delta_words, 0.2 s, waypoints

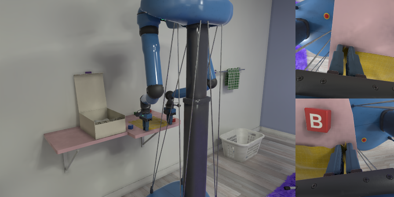R 167 543 1612, 0 100 1, 61 1 -80, 12. L -22 543 1474, 0 100 0, -61 0 79, 12. Base. Camera 556, 0 21 98, 100 1 0

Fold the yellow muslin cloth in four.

R down 2 away 2 tipaway 0 close 3 L left 2 down 2 away 2 tipaway 0 close 3 B500500500
